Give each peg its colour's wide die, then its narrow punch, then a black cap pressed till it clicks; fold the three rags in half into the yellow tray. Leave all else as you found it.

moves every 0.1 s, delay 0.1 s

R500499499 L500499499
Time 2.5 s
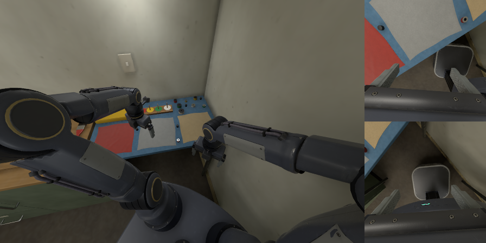C549 R527638311500600500589500454110e565538256 L448633345500600500589500454110e439536277

B502501503
B506504513
B513508526
L500500500 B519512538
B525515549
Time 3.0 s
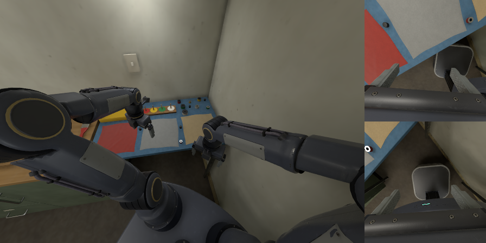C549 R527638311500600500589500454110e565538255 L448633346500600500589500454110e440536278

B529518559
R500500499 B533522568
B536524573
B538526578
B538525579
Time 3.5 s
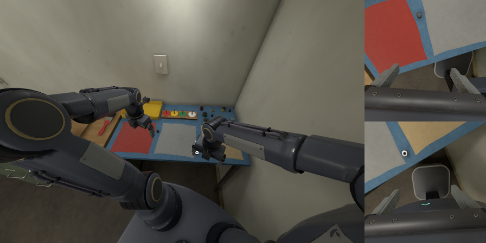C549 R527639310500600500589500454110e565538256 L448633345500600500589500454110e439536277

B539526580
B536524574
B534523570
B530520563
B526517554
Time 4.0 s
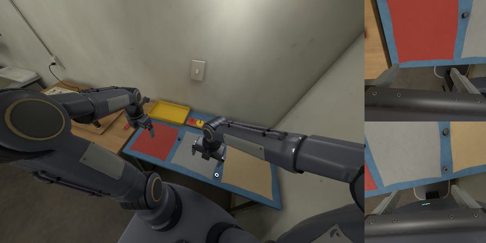C549 R527638310500600500589500454110e566538253 L448633345500600500589500454110e440536276

B522514544
B515509530
B509505518
hold
hold
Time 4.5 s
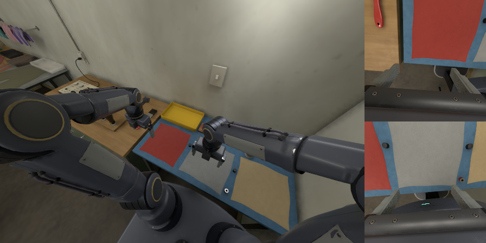C549 R527638310500600500589500454110e565538256 L448633345500600500589500454110e440536277

hold
hold
hold
hold
hold
R512503503502500499500
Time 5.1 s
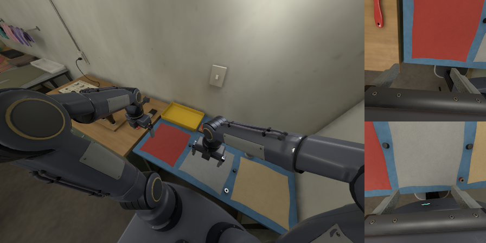C549 R527638311500600500589500454110e565538256 L448633345500600500589500454110e439536277

R524506508505500498500
R531508510506500497500
R533508511507500497500
R535509512507500496500
R537510513507500496500
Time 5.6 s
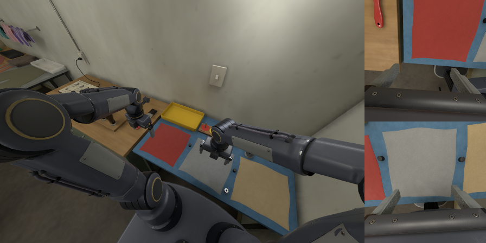C549 R540642316504600509589500454110e569538255 L448633345500600500589500454110e439536277

R539511513507500496500
R540510514508500496500
R540510514508500496500
R539510514508500496500
R539510513508500496500
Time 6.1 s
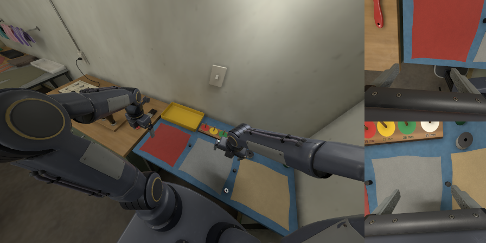C549 R558647323510597520589500454110e572539255 L448633345500600500589500454110e439536277

R538510513508500496500
R537509512507500496500
R534508512507500496500
R532507511506500496500
R527507509505500497500
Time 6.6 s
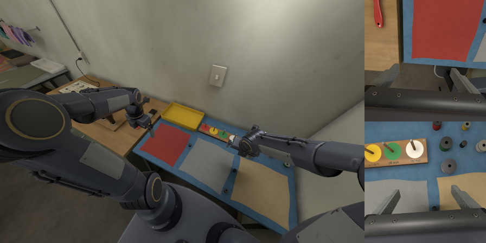C549 R579653331517592534589500454110e575541259 L448633345500600500589500454110e439536277

R516504505
R506500501502500499500
hold
hold
hold
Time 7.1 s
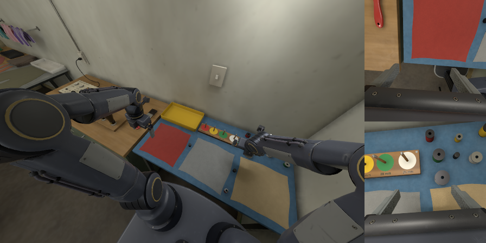C549 R585655333519591538589500454110e575542261 L448633345500600500589500454110e439536277

R500500499
R500500498
hold
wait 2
R510506500500500500462
R520512501
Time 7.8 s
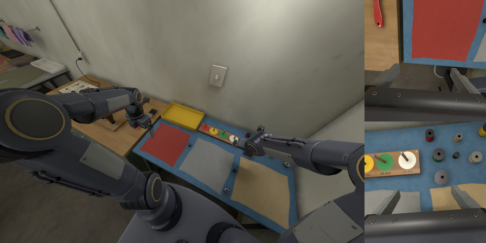C549 R585655333519591538589500454110e575542261 L448633345500600500589500454110e439536277

R525516501
R525515501
R526515501500501501500
R523513502
R515508501
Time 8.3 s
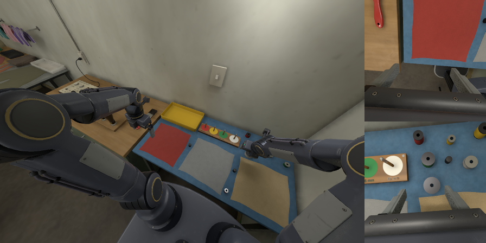C549 R597662334519591537589500454074e581546266 L448633345500600500589500454110e439536277

hold
R500499499
hold
hold
hold
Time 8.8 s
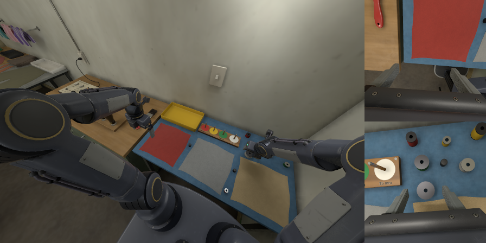C549 R601665335519591537589501454072e584548267 L448633345500600500589500454110e439536277

R501506501
R502512503500499499500
R502516503
R501516501
R501516499
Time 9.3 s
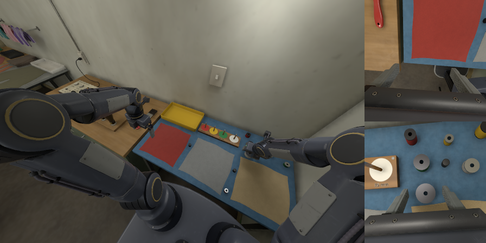C549 R601671336519591537589500454072e582551273 L448633345500600500589500454110e439536277

R500514499
R500509499
hold
hold
hold
hold
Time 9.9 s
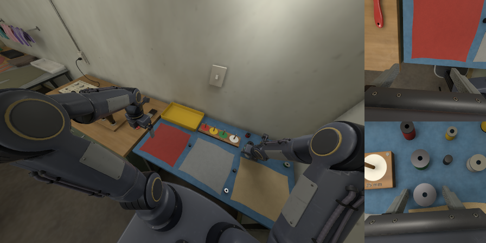C549 R602675336519591537589500454072e579553277 L448633345500600500589500454110e439536277

R500499499501500500460
R500499499501500500460
R499500499500500500460
hold
hold
R500499499500500500460
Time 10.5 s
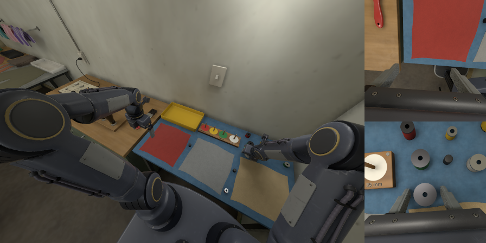C549 R601675336519591538589500454056e579553278 L448633345500600500589500454110e439536277

R500499499500500500460
R500499499500500500490
R500499499500500500490
R500499499500500500490
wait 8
R500498499
hold
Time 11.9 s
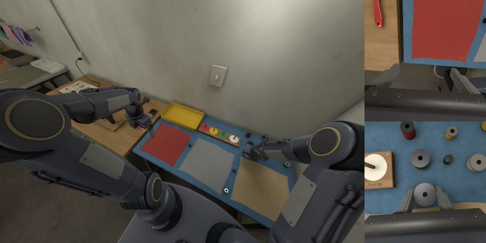C549 R601675336519591537589500454044e579553277 L448633345500600500589500454110e439536277

hold
hold
R499486500
R499474501
R497468503501500500500
R495468507
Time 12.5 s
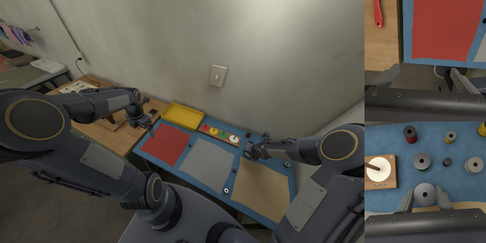C549 R601668336519591537589500454044e582549270 L448633345500600500589500454110e439536277

R492470516
R489473525
R485478530
R482483533
R480489531e494508517
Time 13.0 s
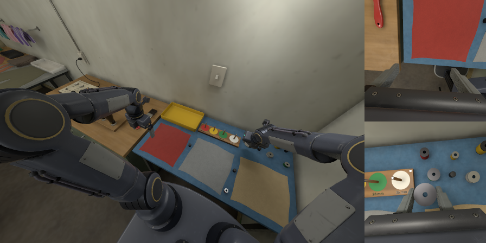C549 R595655348519591538589500454044e582549269 L448633345500600500589500454110e439536277

R480494528e493509518
R482496524e491509518
R482497522e490509516
R489498513e494506510
R496499503e498502504
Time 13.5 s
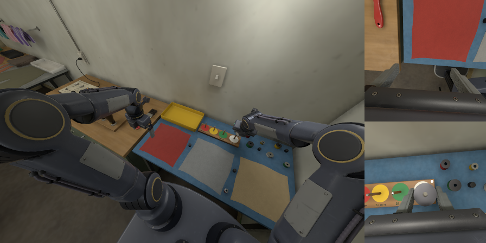C549 R586653361519591538589500454044e579552276 L448633345500600500589500454110e439536277

R500498499e500500501
hold
hold
R501501498
R501503498
R501504498
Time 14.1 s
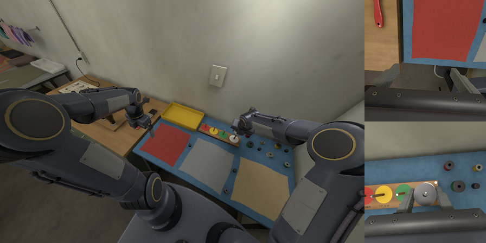C549 R585653362519590538589500454044e578553277 L448633345500600500589500454110e439536277

R500504499
R500505499
R500505499
R500504498
R500504498
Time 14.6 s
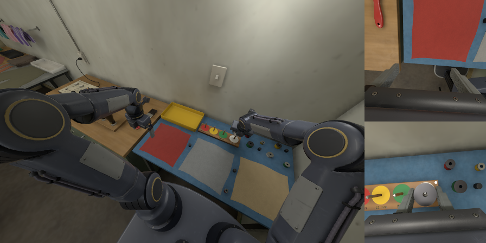C549 R586657362519591538589500454044e578554279 L448633345500600500589500454110e439536277

R500504498
R500505499
R500505499
R500504499
R500504498
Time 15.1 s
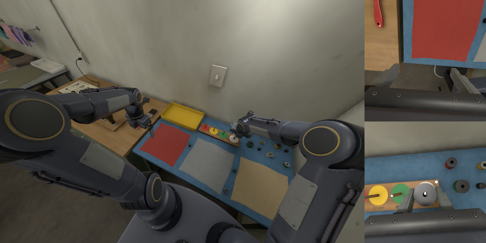C549 R585660362519591538589500454044e577556281 L448633345500600500589500454110e439536277

R500504498
R500504499
R501505499
R501505499
R500504499
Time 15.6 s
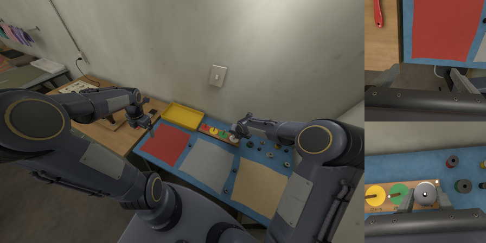C549 R586663362519591538589500454044e577557282 L448633345500600500589500454110e439536277

R500504498
R500504498
R500504499
R500505499
R500505499
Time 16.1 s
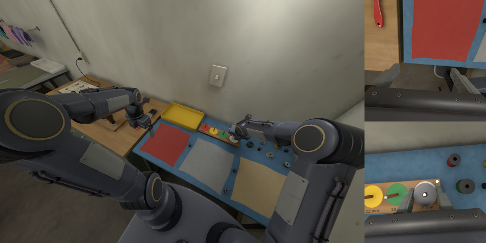C549 R586666362519591538589500454044e576558284 L448633345500600500589500454110e439536277

R500504499
R500504498
R500504498
R500504499
R500505499
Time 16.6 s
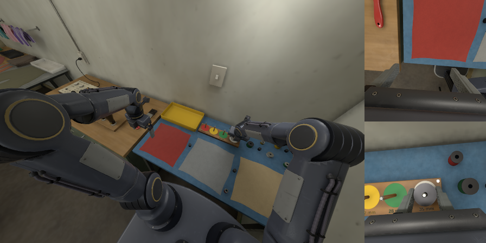C549 R586669362519590538589500454044e576559285 L448633345500600500589500454110e439536277

R501504499
R501503499500500499500
hold
R500501498
R500499499
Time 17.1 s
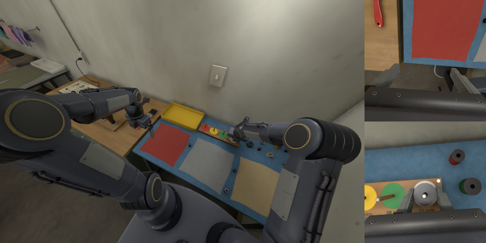C549 R586671362520590538589500454044e575560287 L448633345500600500589500454110e439536277

hold
R500499499500500500500
hold
hold
hold
R500499498500500500513
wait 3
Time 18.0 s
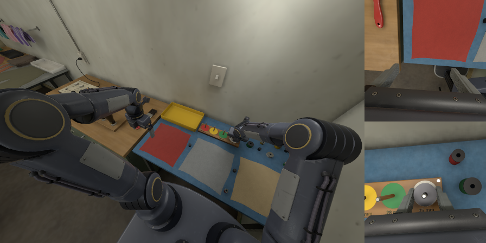C549 R586671362520591538589500454056e575560287 L448633345500600500589500454110e439536277

hold
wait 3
R500488499
R500476498
R502467496
R506467494
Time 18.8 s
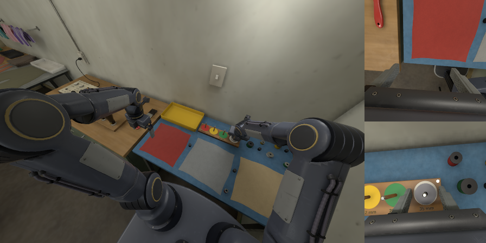C549 R586666362520590538589499454057e576558284 L448633345500600500589500454110e439536277

R515475490
R524485487
R531496484
R535502482
R533508484
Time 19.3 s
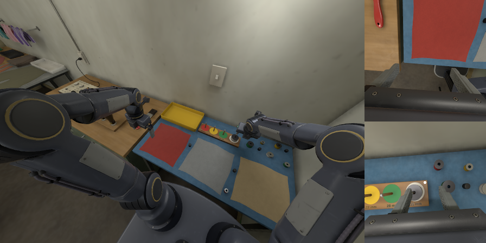C549 R597656356520591538589500454057e585553273 L448633345500600500589500454110e439536277

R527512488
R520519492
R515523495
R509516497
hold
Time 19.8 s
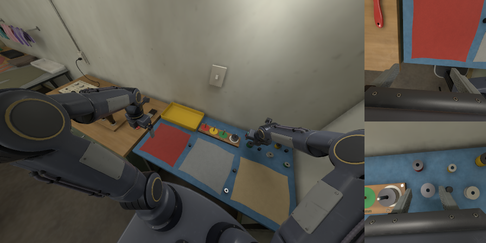C549 R608664352520591537589500454057e590556274 L448633345500600500589500454110e439536277

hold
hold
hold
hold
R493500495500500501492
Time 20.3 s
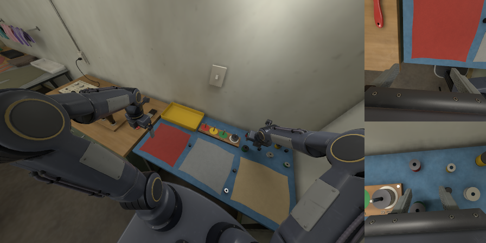C549 R608665352520591538589500454057e590556275 L448633345500600500589500454110e439536277

R486500491
R482500488
R483501489
R485504490
R489506491500501500500
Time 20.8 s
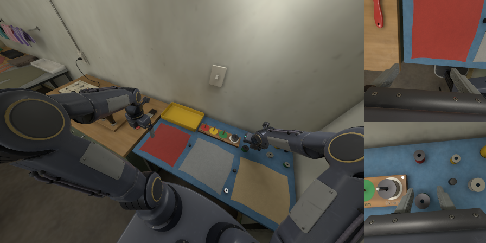C549 R601666347519591538589500454049e584553274 L448633345500600500589500454110e439536277

R492512493
R495516495
R497518497
R499515498
R500509499
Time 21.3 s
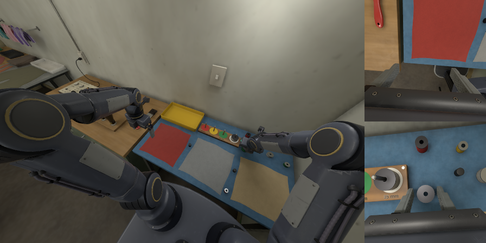C549 R598672345519591537589500454049e580555279 L448633345500600500589500454110e439536277

hold
hold
hold
R500499499500500500460
R500499499500500500460
R500499499500500500460
